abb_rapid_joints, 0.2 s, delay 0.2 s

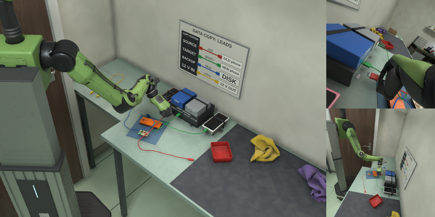R joints 4 38 70 -96 125, 327 -569 41, 3 -15 -99, -69 -72 9, 0, tips 17 37 106, 19 52 108, 6 43 71, -10 41 63. Torso joints 825. Base. Camera -1106 -582 1305, 76 2 -65, 3 -100 1
MoveAbsJ [4.3,37.9,69.7,-96.1,125.4], vmax, fine, tool0;
g_MoveTo 0.0;
Set_thumb [17.4,37.3,106.2];
Set_index [19.4,52.0,107.9];
Set_middle [6.0,43.4,70.7];
Set_ring [-10.2,41.0,62.9];
Set_torso [825.5];
Set_base [0.0,0.0,0.0];

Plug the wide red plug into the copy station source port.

MoveAbsJ [6.1,36.3,65.8,-95.9,127.2], vmax, fine, tool0;
Set_thumb [17.7,40.8,104.6];
Set_index [19.4,47.8,105.3];
Set_middle [6.0,43.4,70.6];
Set_ring [-10.2,41.1,62.9];
